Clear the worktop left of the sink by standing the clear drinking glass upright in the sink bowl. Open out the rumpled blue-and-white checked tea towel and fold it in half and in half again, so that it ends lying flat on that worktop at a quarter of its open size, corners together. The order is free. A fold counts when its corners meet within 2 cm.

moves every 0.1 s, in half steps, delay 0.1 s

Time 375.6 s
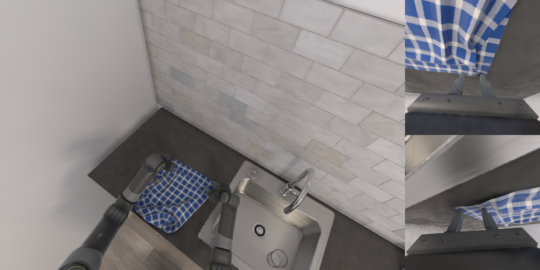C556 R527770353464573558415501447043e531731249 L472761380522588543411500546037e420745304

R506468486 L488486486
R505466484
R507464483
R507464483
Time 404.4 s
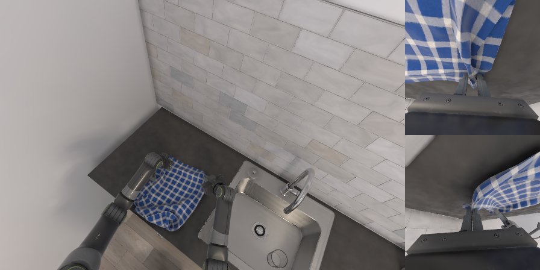C556 R520756358464570562414501450002e528727252 L469771387521588542409502542020e418744305

L507504492
L505504493498500501495
L507504492
L507504492
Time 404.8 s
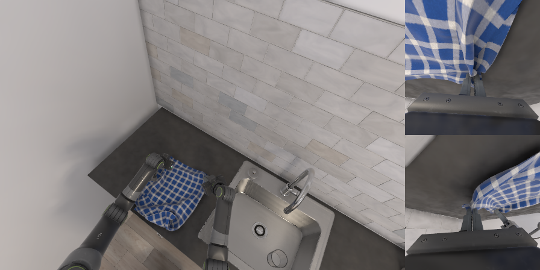C556 R520757358464570562414501450002e528727252 L470771386521588542409502542007e419745305

L507504492500500500495
L508504494
L506504495
L505504493
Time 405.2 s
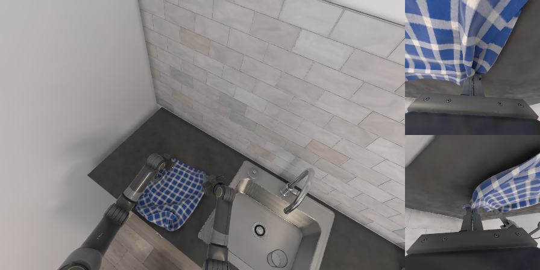C556 R520756358464570562414501450002e528727252 L472771385522588543409502542003e420745304

hold
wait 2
L500502496
L500492496
L500478496498500501500
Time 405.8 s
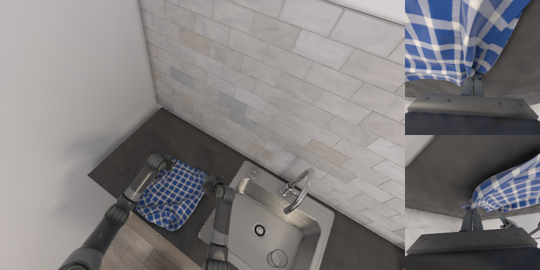C556 R520757359464570562414501450002e528727252 L472771385522588542409502542003e421745304

L501466497
L501466497
L500478496
hold
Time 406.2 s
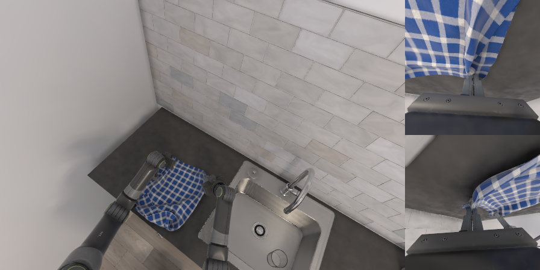C556 R520757359464570562414501450002e527727252 L473765385521588542409502542003e421743306

hold
hold
L506500490500514500500
L511500481500528500500
L511500477503532501500
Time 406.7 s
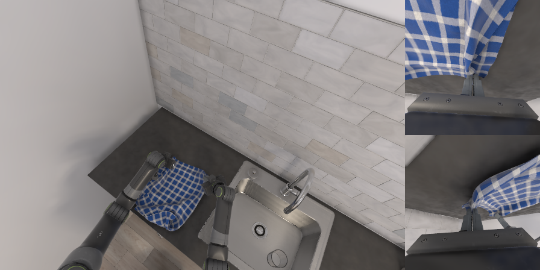C556 R520757359464570562414501450002e527727252 L473765384523588541411502546003e420743306

L511502477503532501500
L511502477500534500500
L512502479500534500500
L511502477501532502500
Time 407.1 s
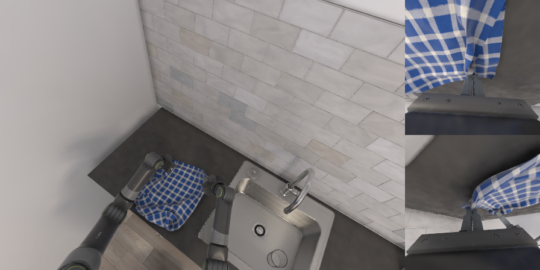C556 R520756359464570562414501450002e527727252 L476766380532588534425501567003e418744305

L511502477501532502500
L509504478500528500500
L509508478500522500500
L509512478500514500500
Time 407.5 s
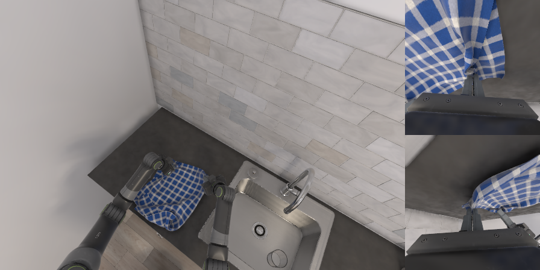C556 R520757359464570562414501450002e527727252 L478767376539588526443501582003e416745305

L510512479500506500513
L507508488
hold
hold
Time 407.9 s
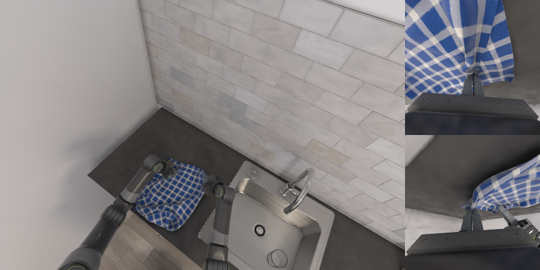C556 R520757359464570562414501450002e527727252 L480770372540588524449501586003e417746303

hold
hold
L499496498500500500517
L496496502
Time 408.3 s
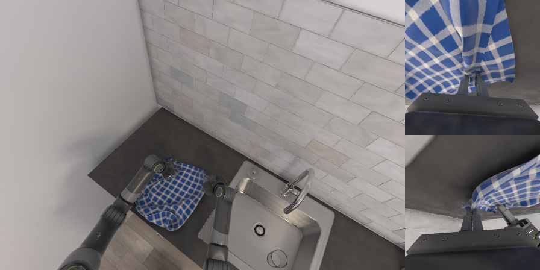C556 R520757359464570562414501450002e527727252 L480770372541588524449501586016e417747303

L495498507501498502521
L492496511
L493492512502500499524
L491488513
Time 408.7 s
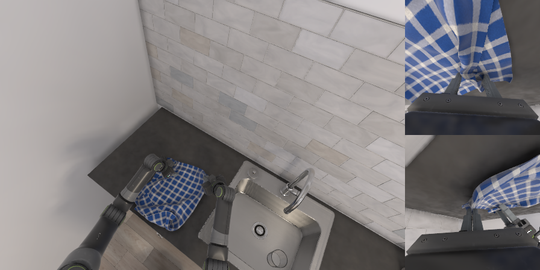C556 R520757359464570562414501450002e527727252 L479770374540589524448500585051e417745304

L489486514500500500527
L489484514
L489482514
L488484517
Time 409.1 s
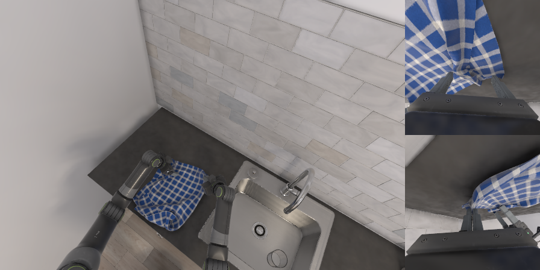C556 R520757359464570562414501450002e527727252 L476767378540588524448500585092e415742307

L489488514
L495492507
hold
hold
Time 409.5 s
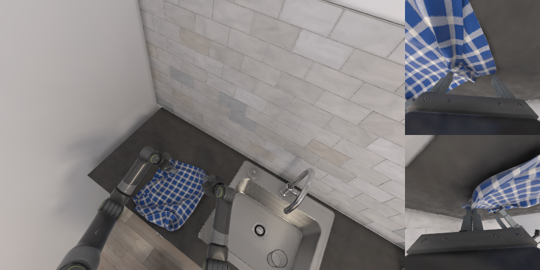C556 R520757359464570562414501450002e527727252 L474765381540588524448500586092e415740309

hold
L500500500500486500497
L502500504500472500500
L503500505499468498500
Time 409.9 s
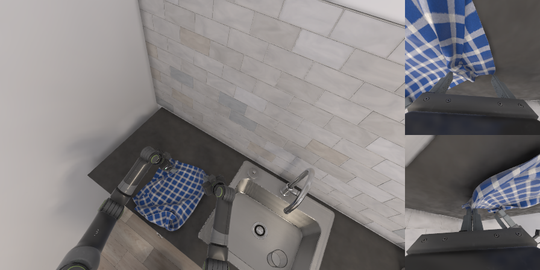C556 R520757359464570562414501450002e527727252 L474765382538588527442500581092e415740309

L502502504499468498495
L502502504500466500500
L502502504500468500500
L501504502500472500500
